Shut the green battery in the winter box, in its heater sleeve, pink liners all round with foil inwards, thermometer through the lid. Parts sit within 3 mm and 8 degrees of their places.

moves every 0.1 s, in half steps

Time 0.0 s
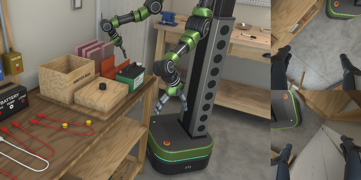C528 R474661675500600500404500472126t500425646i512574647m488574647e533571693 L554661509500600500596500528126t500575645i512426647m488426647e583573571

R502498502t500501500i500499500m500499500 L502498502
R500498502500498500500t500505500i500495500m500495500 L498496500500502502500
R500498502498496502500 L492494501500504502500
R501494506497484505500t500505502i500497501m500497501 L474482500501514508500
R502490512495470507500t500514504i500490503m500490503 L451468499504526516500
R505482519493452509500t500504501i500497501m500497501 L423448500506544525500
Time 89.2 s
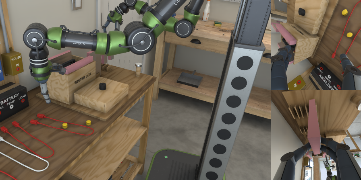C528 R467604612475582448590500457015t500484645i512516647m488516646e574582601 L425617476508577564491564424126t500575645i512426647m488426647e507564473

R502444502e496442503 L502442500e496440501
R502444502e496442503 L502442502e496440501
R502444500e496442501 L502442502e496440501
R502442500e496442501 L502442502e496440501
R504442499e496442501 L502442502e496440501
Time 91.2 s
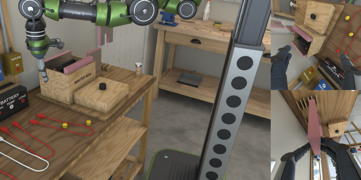C528 R462576610466582455580500440015t500484645i512516647m488516646e574557600 L425594477508577564491564424126t500575645i512426647m488426647e507539473

R458454409497560505500
R463466390495562505500
R465478378495564505500
R463488376497566505500
R453492380497570505500
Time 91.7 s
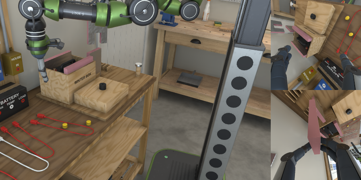C528 R453571588448581471548499412015t500484645i512516647m488516646e572557592 L425594476508576564491564424126t500575645i512426647m488426647e507539473

R444494383497576505500
R438492386497582507500
R435490389497584509500
R441490392497586509500
R452492398497584507500
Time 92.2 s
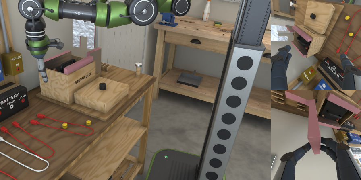C528 R440571566438578503494498400015t500484645i512516647m488516646e555549578 L425595476508577564491564424126t500575645i512426647m488426647e507539473

R472494411501576506500
R491496429503564504500
R503498451504546501500
R508498472504528499500
R506498489502514500500
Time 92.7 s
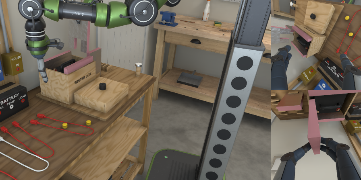C528 R438570554441577527458500409015t500484645i512516647m488516646e540536564 L425595476508576564491564424126t500575645i512426647m488426647e508539473

hold
R504498501
hold
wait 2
R502500502
R503504504498498502500
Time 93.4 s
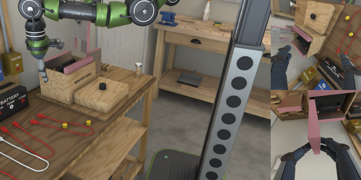C528 R438570553442577528457500410015t500484645i512516647m488516646e540535563 L425595476508576564491564424126t500575645i512426647m488426647e507539473

R503510504499498504500
R505516503
R505520503
R504520501t500511496
R504520501
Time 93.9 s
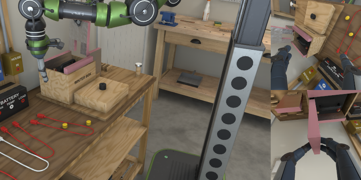C528 R438574554440576527457499410015t500484645i512516646m488516646e541536563 L425594476508576564491564424126t500575645i512426647m488426647e507539473

R506514499
R508512499
R506508501497500496500
R501508504495500493500
R493508507494500489500
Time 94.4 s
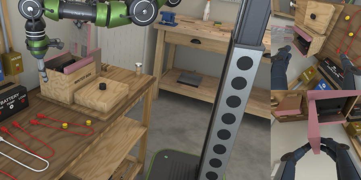C528 R439577554441577526458498409015t500484645i512516646m488516646e541537564 L425594476508576564491564424126t500575645i512426647m488426647e507539473

R487510510494500489500
R487514510495500491500
R491518507497500492500
R495522505
R499526504
